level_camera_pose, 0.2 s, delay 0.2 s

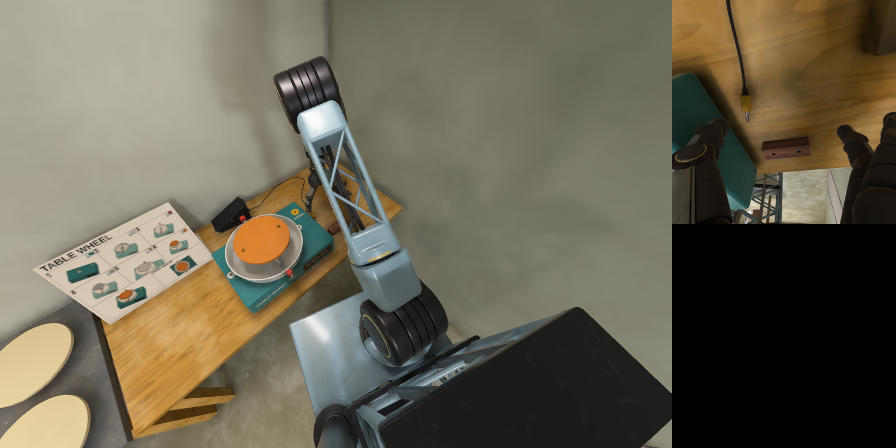R -55 828 739, 11 97 -21, 88 1 48, 150, tips 0 -88 176, 30 124 157, 0 86 178, -30 125 157. Camera 1627, 0 81 59, 100 0 0
R486707435511597479588501548150t500500500i500500500m500500500r500500500

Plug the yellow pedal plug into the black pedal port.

R486711435511597477589500546150
